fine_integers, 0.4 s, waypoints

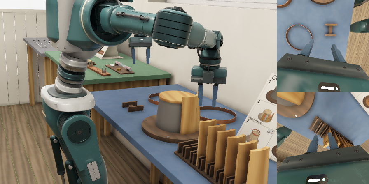R 340 -384 1001, 4 -2 -100, 74 -67 4, 33. L 401 219 1023, -4 -25 -97, -98 22 -1, 61. Base. Camera -355 -1211 1330, 45 85 -28, 89 -45 4
33954,-38435,100065,28455,12540,474,3298,40062,21926,102268,18354,-22966,2476,6051,0,0,0

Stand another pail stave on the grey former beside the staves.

31511,-42803,99865,30675,2050,107,3298,40133,21908,102208,18312,-22931,2558,6051,64,12,-2
